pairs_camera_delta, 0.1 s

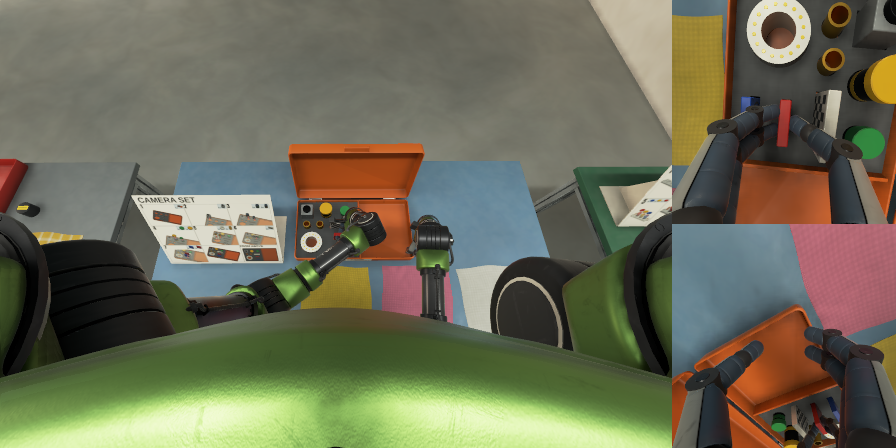R 272 61 878, 0 37 93, -40 85 -34, 45, tips 0 -32 145, 12 30 147, -12 30 147. L 19 38 933, -34 39 85, -1 -91 41, 7, tips 0 12 145, 12 -12 146, -12 -11 147. Base. Head 0 69. Camera 953, 0 -36 -93

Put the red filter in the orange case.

R: position x=+0 y=+0 z=+0 grip=+1 thumb thumb_x=+0 thumb_y=+0 thumb_z=+0 index index_x=+0 index_y=+1 index_z=+0 middle middle_x=+0 middle_y=+1 middle_z=+0 | L: position x=+1 y=+0 z=+3 grip=-7 thumb thumb_x=+0 thumb_y=-14 thumb_z=-6 index index_x=+0 index_y=+12 index_z=-5 middle middle_x=+0 middle_y=+13 middle_z=-5 | base forward=+0 left=+0 turn_left=+0.0 | head pan=+0.0 tilt=-0.1
